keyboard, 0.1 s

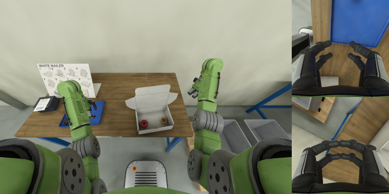R 355 561 453, 0 100 1, -83 0 -55, 0, tips 18 -8 130, 18 5 130, -18 7 130, -18 -7 130. L -379 609 333, 1 100 0, -18 0 98, 44, tips 18 30 147, 18 -30 146, -18 -29 146, -18 29 146. Base. Head 0 52. Camera 722, 0 79 61, 100 0 0

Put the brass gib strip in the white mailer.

L> a23 w2
